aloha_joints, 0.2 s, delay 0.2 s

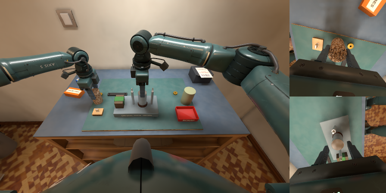R joints 90 12 -86 81 89 -93 -20, 483 0 150, 0 0 -100, -100 1 0, 59. L joints 91 43 -101 82 -88 80 128, 534 256 81, 0 0 -100, 100 -1 0, 50. Torso joints 417. Base. Head -1 46. Camera 110 -2 495, 69 -2 -72, -2 -100 0
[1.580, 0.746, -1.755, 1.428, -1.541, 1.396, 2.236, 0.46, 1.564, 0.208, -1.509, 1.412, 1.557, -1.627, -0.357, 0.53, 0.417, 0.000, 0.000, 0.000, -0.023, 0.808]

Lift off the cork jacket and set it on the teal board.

[1.568, 0.743, -1.758, 1.423, -1.547, 1.383, 2.235, 0.41, 1.565, 0.208, -1.509, 1.411, 1.558, -1.628, -0.358, 0.53, 0.417, 0.000, 0.000, 0.000, -0.024, 0.808]
